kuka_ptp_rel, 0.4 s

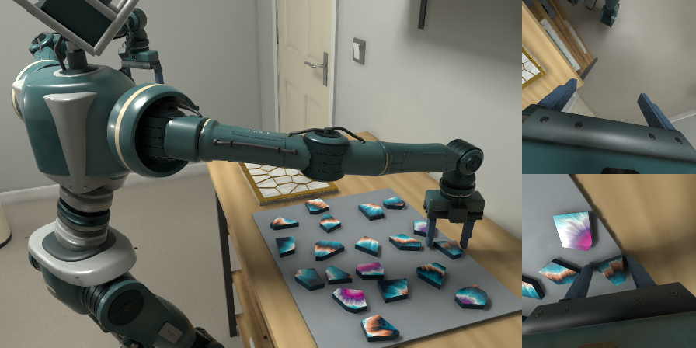R joints 76 61 -84 29 -87 81 -66, 452 -667 27, 0 1 -100, 55 -84 0, 63. L joints 112 63 -86 121 -69 105 -106, 354 254 258, 0 0 -100, -23 97 0, 110. Torso joints 406. Base. Camera -420 -891 619, 67 59 -45, 65 -76 -4

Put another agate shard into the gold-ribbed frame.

R: PTP_REL {A1 0.09, A2 0.10, A3 -0.24, A4 0.70, A5 -0.41, A6 -0.09, A7 0.74}
R: GRIP(47.2)
